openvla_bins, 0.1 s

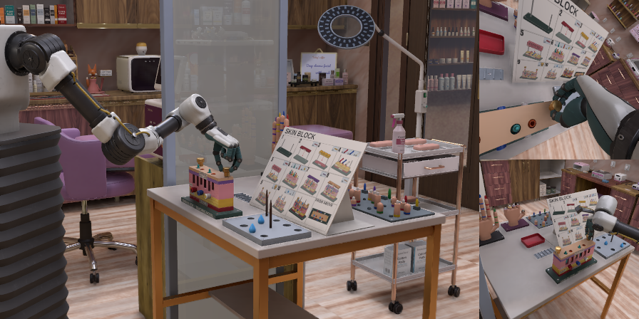R -40 27 2129, 0 98 20, 99 3 -15, 18, tips 16 28 124, 24 61 126, 6 62 125, -10 42 56, -22 41 51. Base. Camera 588, 0 -98 -19

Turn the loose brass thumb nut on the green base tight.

128 128 128 128 164 136 9 128 128 128 128 128 128 128 128 128 128 128 128 128 128 128 128 128 128
